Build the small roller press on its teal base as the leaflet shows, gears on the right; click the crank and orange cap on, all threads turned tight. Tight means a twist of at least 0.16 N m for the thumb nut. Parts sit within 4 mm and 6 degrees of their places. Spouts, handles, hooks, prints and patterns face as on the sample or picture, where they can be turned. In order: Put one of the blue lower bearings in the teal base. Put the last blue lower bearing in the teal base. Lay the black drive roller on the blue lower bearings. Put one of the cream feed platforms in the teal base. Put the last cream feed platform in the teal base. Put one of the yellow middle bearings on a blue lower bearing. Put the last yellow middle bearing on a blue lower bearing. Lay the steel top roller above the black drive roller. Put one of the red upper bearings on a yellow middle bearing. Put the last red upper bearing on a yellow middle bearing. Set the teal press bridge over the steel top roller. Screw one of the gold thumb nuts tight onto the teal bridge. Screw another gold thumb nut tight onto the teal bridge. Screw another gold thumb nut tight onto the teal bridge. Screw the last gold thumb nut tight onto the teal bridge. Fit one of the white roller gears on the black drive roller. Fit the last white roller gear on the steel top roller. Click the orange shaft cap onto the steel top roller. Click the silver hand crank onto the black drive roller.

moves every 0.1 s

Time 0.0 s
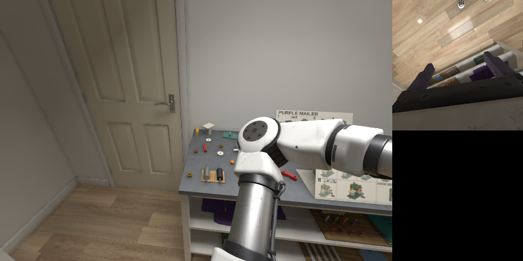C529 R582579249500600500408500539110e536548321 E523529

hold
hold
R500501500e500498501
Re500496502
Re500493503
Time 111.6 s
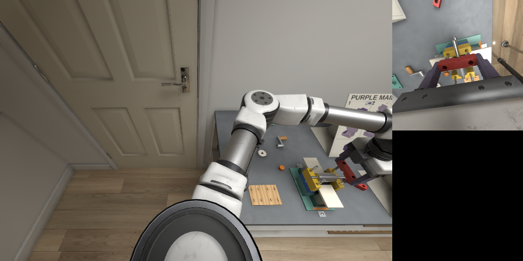C550 R630631311500600500500500400075e541574329 E500550

R500506501
R500506501499500501500
R501505500498500502500
R501505500497500503500
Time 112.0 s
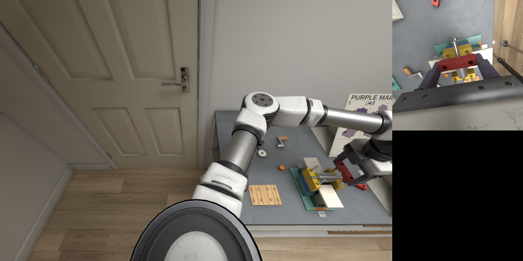C550 R630633311499600499500499400075e542575329 E500550

R500505501498500503500
R500505501
R500506501
R500506501
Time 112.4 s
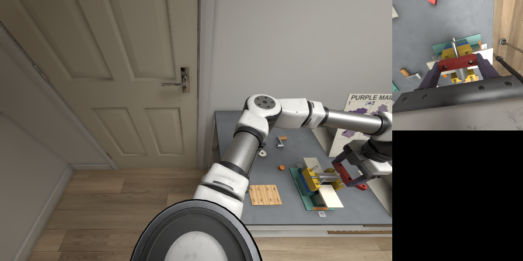C550 R630635311496600497500497400075e543577328 E500550

R501506501500500499500
R501506501502500497500
R501506501504500495500
R500506500503500495500
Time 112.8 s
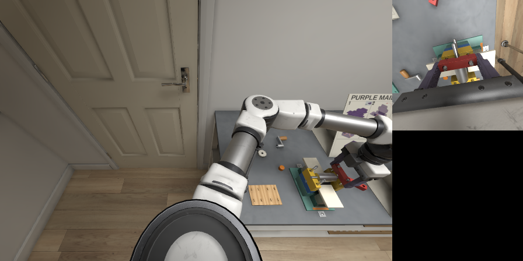C550 R630638311500600500500500400075e542578329 E500550

R500506500
R500506500
R500506500
R500505500
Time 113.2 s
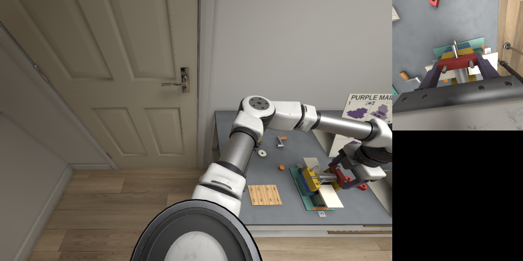C550 R630640311502600500500500400075e540579330 E500550

R500503500
hold
hold
R500500500500500500513
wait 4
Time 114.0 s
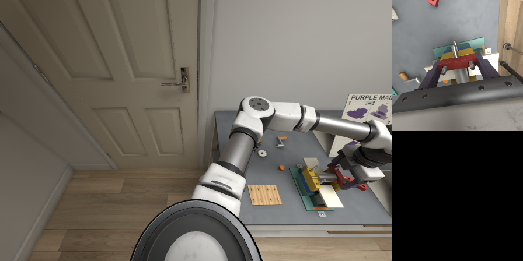C550 R630641311502600500500500400075e540579330 E500550

hold
hold
hold
hold
hold
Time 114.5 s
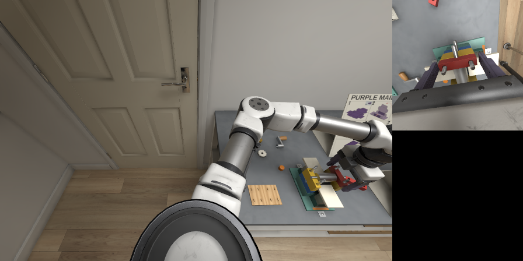C550 R630641311502600500500500400088e540579330 E500550

R500488500e500499500
R500476500501501500506e501492500
R502467499502504500500
R506466498503509499500
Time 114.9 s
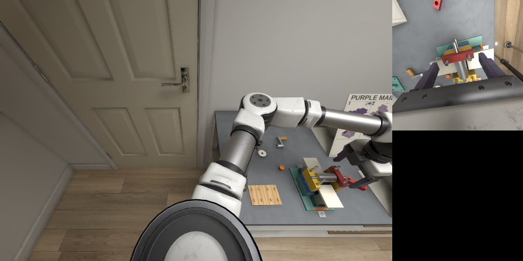C550 R631631311503600502496502400088e541576329 E500550

R512476498505517498500
R517490499507524498500
R519500499508527498500
R520503498508527498500
